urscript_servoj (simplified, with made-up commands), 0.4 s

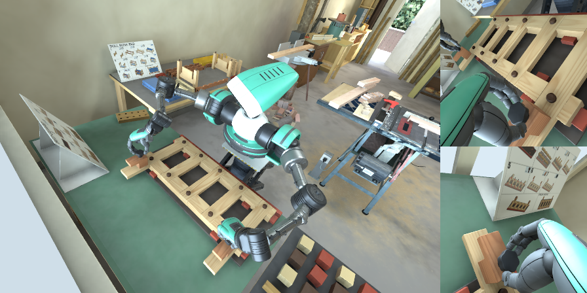R joints 123 56 -99 111 67 -104 104, 542 -272 135, 0 0 -100, 58 -81 0, 31, tips 12 22 124, 24 69 126, 6 68 125, -10 42 57, -22 41 51. L joints 101 48 -71 62 119 -108 -91, 554 289 135, 1 -2 -100, 42 91 -1, 32, tips 15 -24 124, 24 -71 125, 6 -70 125, -10 -42 56, -22 -41 51. Torso joints 162. Base. Camera 914 402 849, -64 -42 -65, -65 74 16
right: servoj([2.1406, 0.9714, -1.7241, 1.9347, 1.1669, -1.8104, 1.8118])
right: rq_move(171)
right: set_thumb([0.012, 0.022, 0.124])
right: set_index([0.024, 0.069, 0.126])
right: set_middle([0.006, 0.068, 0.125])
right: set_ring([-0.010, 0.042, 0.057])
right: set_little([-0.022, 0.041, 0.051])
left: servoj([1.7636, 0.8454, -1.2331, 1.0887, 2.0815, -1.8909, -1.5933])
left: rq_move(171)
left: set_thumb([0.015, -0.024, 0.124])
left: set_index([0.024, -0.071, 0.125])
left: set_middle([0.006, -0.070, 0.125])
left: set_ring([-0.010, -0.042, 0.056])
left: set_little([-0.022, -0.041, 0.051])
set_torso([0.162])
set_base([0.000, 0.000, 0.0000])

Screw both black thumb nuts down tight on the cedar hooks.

right: servoj([2.1094, 1.2113, -1.6704, 2.0480, 1.1818, -1.3853, 1.0960])
right: rq_move(149)
right: set_thumb([0.013, 0.018, 0.124])
right: set_index([0.024, 0.075, 0.126])
right: set_middle([0.006, 0.074, 0.125])
right: set_little([-0.021, 0.041, 0.051])
left: servoj([1.7310, 1.1247, -1.2414, 1.4817, 2.0203, -1.4214, -0.9179])
left: rq_move(152)
left: set_thumb([0.015, -0.019, 0.124])
left: set_index([0.024, -0.073, 0.125])
left: set_middle([0.006, -0.074, 0.125])
left: set_little([-0.021, -0.041, 0.051])
set_base([0.000, 0.000, 0.0001])
